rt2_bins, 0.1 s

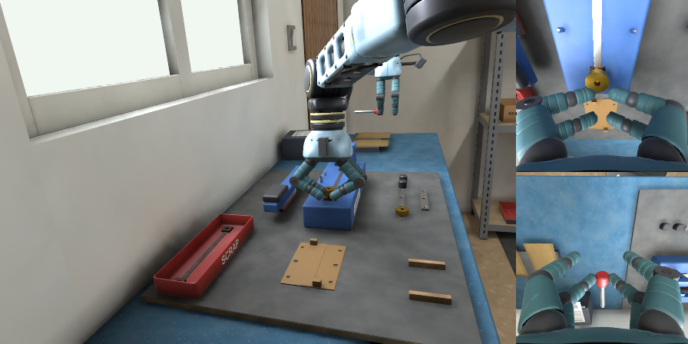R 483 -162 165, 0 0 -100, -24 97 0, 57, tips 19 -37 131, 19 37 131, -19 16 131, -19 -16 131. L 460 295 69, -3 14 -99, -97 -24 0, 14, tips 18 15 107, 19 -15 107, -19 -13 107, -19 14 107. Base. Camera 195 865 336, 56 -77 -30, -82 -56 -10

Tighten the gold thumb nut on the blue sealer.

0 128 128 128 128 128 128 123 128 128 128 128 128 128 128 128 128 128 128 128 134 125 128 128 128 128 215 128 128 128 128 128 128 128 128 128 128 128 128 128 128 128
